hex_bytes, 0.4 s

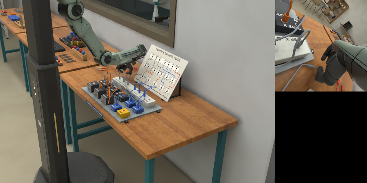R -90 1025 2399, 0 98 22, -92 -9 39, 13, tips 22 34 129, 23 79 130, 8 53 89, -13 48 80. Base. Camera 1078, 0 44 90, 100 -1 0

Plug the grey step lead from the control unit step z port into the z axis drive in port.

8127F7868800800800E22800800800800800800800800800800800800800800800
